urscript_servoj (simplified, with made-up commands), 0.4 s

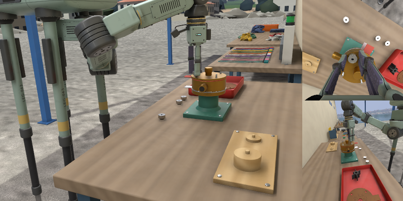R joints 63 107 -65 111 -64 106 -151, 627 -22 166, 0 0 -100, -45 89 0, 34. Torso joints 582. Base. Camera 900 -967 350, -41 86 -29, 91 42 -5
servoj([1.0994, 1.8733, -1.1372, 1.9439, -1.1155, 1.8420, -2.6349])
rq_move(184)
set_torso([0.582])
set_base([0.000, 0.000, 0.0000])

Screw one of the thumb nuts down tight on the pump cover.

servoj([1.1501, 1.9817, -1.2026, 1.9448, -1.0464, 1.7359, -2.0579])
rq_move(216)
